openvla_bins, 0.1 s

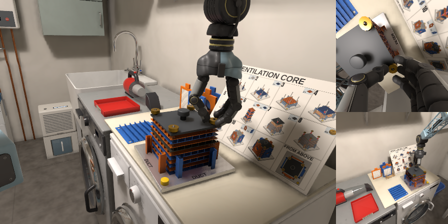R 127 10 612, -3 93 36, 99 7 -10, 21, tips 0 -20 175, 30 14 176, 0 24 179, -30 13 176. Base. Camera 402, 3 -93 -36

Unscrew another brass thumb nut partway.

128 127 127 129 94 115 10 128 128 128 128 128 128 128 128 128 128 128 128 128 128 128
